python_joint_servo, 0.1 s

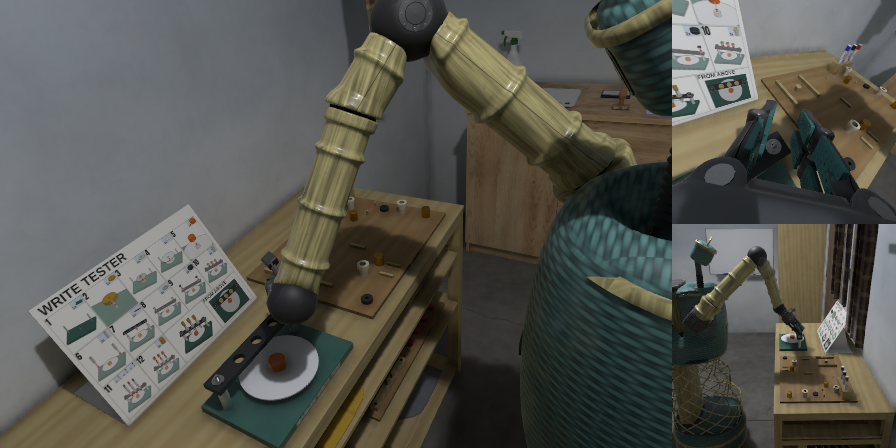R joints 138 -11 40 114 -93 -75 -30, 695 20 157, 63 -58 -52, -68 -73 -2, 30. Torso joints 540. Base. Camera 105 595 794, 51 -68 -53, -84 -52 -13
arm.servo_j([2.409, -0.183, 0.694, 1.984, -1.615, -1.303, -0.520])
arm.gripper.move(0.030)
torso.move(0.540)
base.move(0.000, 0.000, 0.000)

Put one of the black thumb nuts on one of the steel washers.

arm.servo_j([2.424, -0.115, 0.720, 1.993, -1.544, -1.306, -0.500])
